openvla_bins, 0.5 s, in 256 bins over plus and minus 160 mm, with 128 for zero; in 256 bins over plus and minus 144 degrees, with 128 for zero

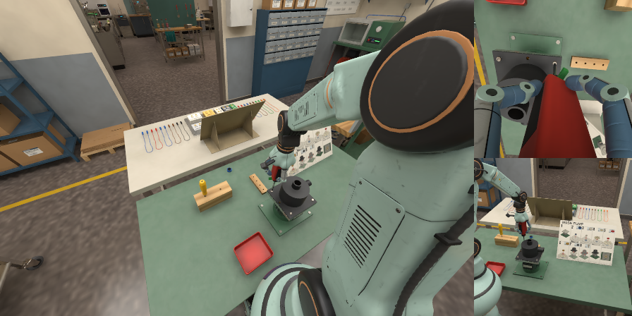R 165 69 648, 0 69 72, -8 -72 69, 36, tips 0 -23 143, 25 11 145, -25 11 145. Base. Camera 790, 0 -70 -72

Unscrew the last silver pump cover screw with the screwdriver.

128 125 125 128 128 128 38 128 128 128 128 128 128 128 128 128 128 128 128
